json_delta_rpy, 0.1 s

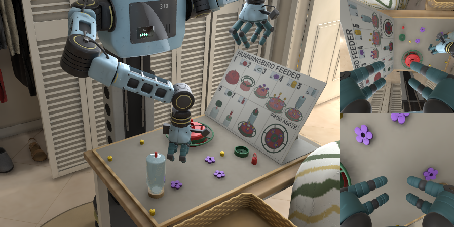R 459 -117 52, -1 0 -100, 71 -70 -1, 32, tips 19 -24 110, 19 24 109, -19 24 109, -19 -24 109. L 446 156 378, 0 0 -100, 0 -100 0, 45, tips 19 31 115, 19 -31 115, -19 -31 115, -19 31 115. Base. Camera 1225 -672 711, -73 50 -46, 55 83 1

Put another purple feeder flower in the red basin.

{"right": {"position": {"x": 14.5, "y": -8.9, "z": -3.1}, "rotation": {"roll": 0.1, "pitch": 0.1, "yaw": 2.0}}}
